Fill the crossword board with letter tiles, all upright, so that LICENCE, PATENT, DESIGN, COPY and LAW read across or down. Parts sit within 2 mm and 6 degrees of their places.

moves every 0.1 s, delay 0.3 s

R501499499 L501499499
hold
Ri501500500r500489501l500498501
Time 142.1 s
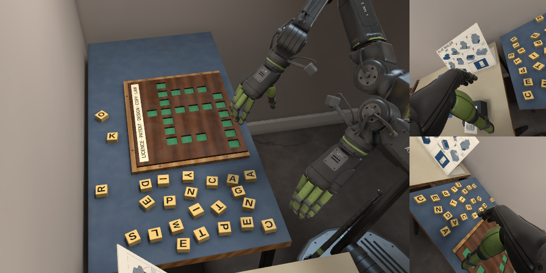C545 R537699470500600500415500447096t515488623i521606624m504606625r487607622l472604602e601631543 L562688390501600500585499553096t515512623i521394624m504394625r487393622l472396602e622647336

Ri502500500m501500500r500458494l502476507
Ri502500500m502500500r502437467l506446496
Rm502500500r503451448l507440468
Rr502479458l505463455
Rl501490466
hold
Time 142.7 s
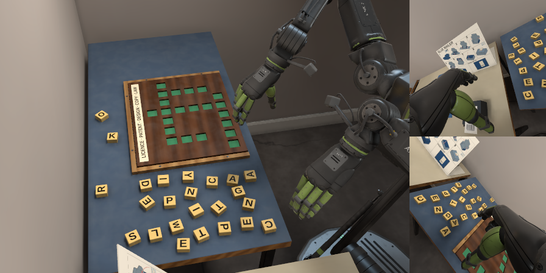C545 R537699470500600500415500447096t515488623i523605624m505606625r489549601l476561605e600631543 L562688389501600500585499553096t515512623i521394624m504394625r487393622l472396602e622647336

Rt500501500i500499500m500499500r500501495l500501494
R501501496500498500500t500512501i500485501m500488500 L504501497
R501505490500494500500t500512501 L509504492
R500513477500486500500t500514501i501488500m500488500 L518509481
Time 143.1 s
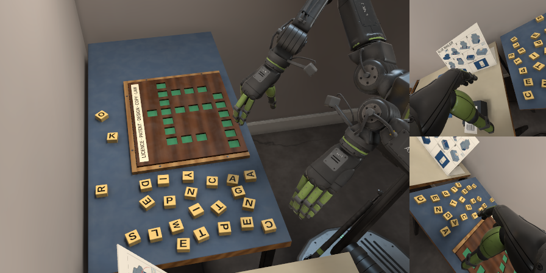C545 R537699470500600500415500447096t515488623i523606624m506606625r490539570l478538563e600631543 L562688389501600500585499553096t515512623i521394624m504394625r487393622l472396602e622647336

R500522463500477501500t500513500i501489500m500488500 L529515469
R501525457500475501500t500507500i500495500m500488500e448536495 L531517465500500501500
R502523461500477500500t500506500i500495500m500495500 L527515470
R503520467500479500500t500501500i500499500e464516484 L523512476
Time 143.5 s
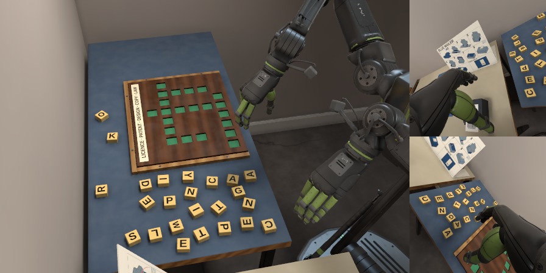C545 R536702465501600500421500439077t515501624i523590625m506594625r490540566l478539560e594634542 L566690386501600500585499553096t515512623i521394624m504394625r487393622l472396602e625648332

R504521467500479500500t500510500i500495500m500497500r500500499l501501499e469490471 L521511480
R507523462500477500500t500501500i500499500m500499500r500499500e468475457 L517508484
R509526456499474500500t501512499i499493500m500493499r500500498l500500499e465478448 L512505488
R511529452499471500500t500498500i500501500m500499500r500500501l500500501e461493445 L507503493
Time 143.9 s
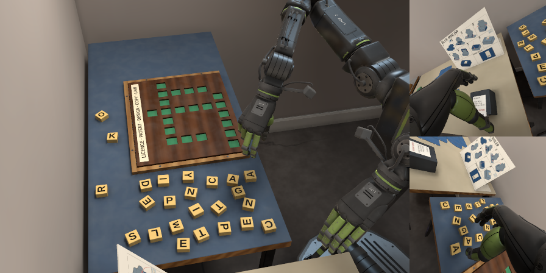C545 R537713449501600501446501416059t515510624i524583625m506584625r490540566l478539560e575645538 L577697373500600500585500553096t515512623i521394624m504394625r487393622l472396602e638654320

R512533449499468501500r500500501e459510444
R514533452499469500500r500500501e462522449
R515531458499473500500e469530458
R512522471499481500500
